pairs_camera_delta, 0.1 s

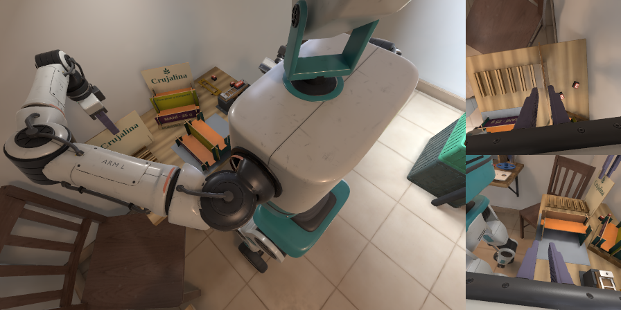R 83 -196 812, -56 79 24, -70 -61 38, 22. L -427 -96 742, 4 49 87, -70 -61 38, 22. Base. Camera 772, -4 -49 -87

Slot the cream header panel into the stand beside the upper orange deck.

R: position x=+0 y=+0 z=+0 | L: position x=+0 y=+2 z=+6 rotation rx=+0.1 ry=+0.0 rz=+0.0 | base forward=+0 left=+0 turn_left=+0.0
